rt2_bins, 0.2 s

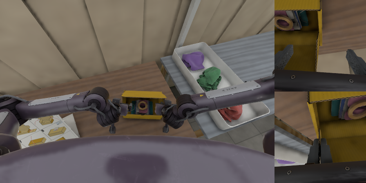R 389 -149 926, 64 -2 -77, 6 100 2, 2. L 374 95 962, 59 -5 -81, 14 99 4, 110. Base. Head 0 60. Camera 120 0 1537, 50 0 -87, 0 -100 0

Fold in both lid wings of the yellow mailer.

0 128 128 128 128 128 128 254 133 143 136 145 144 89 1 128 128 128 128 128
